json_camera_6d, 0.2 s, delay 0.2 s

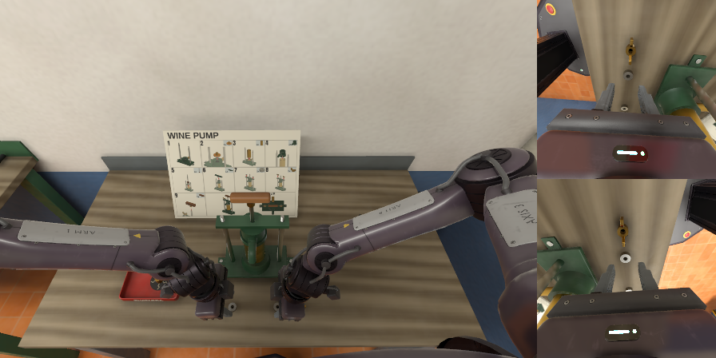R 27 325 679, -26 62 74, 0 77 -64, 42. L -103 316 666, 26 62 74, 0 -76 64, 42. Base. Head -10 50. Camera 778, 0 -64 -77
{"right": {"position": [0.027, 0.325, 0.679], "rotation": [0.966, 0.163, 0.201, 0.004, 0.767, -0.642], "gripper": 0.042}, "left": {"position": [-0.103, 0.316, 0.666], "rotation": [-0.966, 0.164, 0.199, 0.003, -0.765, 0.644], "gripper": 0.042}, "base": [0.000, 0.000, 0.000], "head": [-0.183, 0.872]}

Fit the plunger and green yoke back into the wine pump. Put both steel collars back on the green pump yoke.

{"right": {"position": [0.027, 0.325, 0.679], "rotation": [0.966, 0.164, 0.202, 0.004, 0.766, -0.643], "gripper": 0.042}, "left": {"position": [-0.103, 0.325, 0.678], "rotation": [-0.965, 0.167, 0.201, 0.001, -0.768, 0.641], "gripper": 0.042}, "base": [0.000, 0.000, 0.000], "head": [-0.182, 0.872]}
